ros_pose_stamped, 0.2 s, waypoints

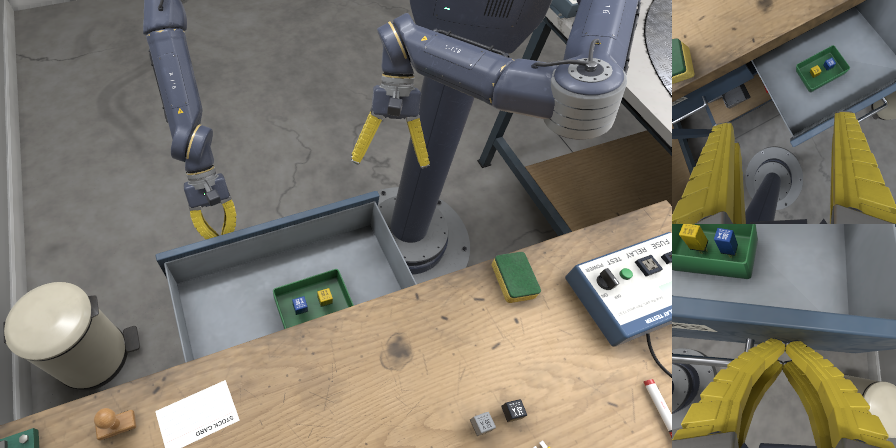R 574 -480 801, 52 32 -79, 52 -85 0, 0. L 434 -128 1012, 56 8 -83, 14 -99 0, 110. Camera 1111 -135 1809, -54 -8 -84, -19 98 3
right_pose: {position: {x: 0.5745, y: -0.4797, z: 0.8012}, orientation: {x: -0.911, y: -0.257, z: -0.312, w: 0.088}}
right_gripper: {position: 0.0000}
left_pose: {position: {x: 0.4341, y: -0.1280, z: 1.0123}, orientation: {x: -0.953, y: -0.068, z: -0.294, w: 0.021}}
left_gripper: {position: 0.1098}

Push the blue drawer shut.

right_pose: {position: {x: 0.6097, y: -0.4588, z: 0.8012}, orientation: {x: -0.907, y: -0.256, z: -0.322, w: 0.091}}
right_gripper: {position: 0.0004}
left_pose: {position: {x: 0.4352, y: -0.1273, z: 1.0119}, orientation: {x: -0.953, y: -0.068, z: -0.293, w: 0.020}}
